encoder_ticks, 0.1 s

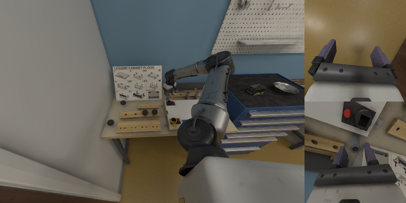R joints 60 122 -98 90 -71 56 -167, 87 -768 936, 0 -1 -100, 79 61 0, 46. L joints 25 -11 138 48 6 9 139, 77 361 392, -31 44 -84, 93 31 -19, 94. Torso joints 337. Base. Head -85 44. Camera 167 -82 1490, 6 -72 -69, -100 -9 0
2725,3436,932,3069,1237,2691,151,46,2327,1926,3621,2598,2111,2146,3635,94,337,0,0,2048,1082,2549

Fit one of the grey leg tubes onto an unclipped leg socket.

2732,3414,895,3055,1238,2659,149,46,2327,1926,3621,2598,2111,2146,3635,94,337,0,0,2048,1083,2549
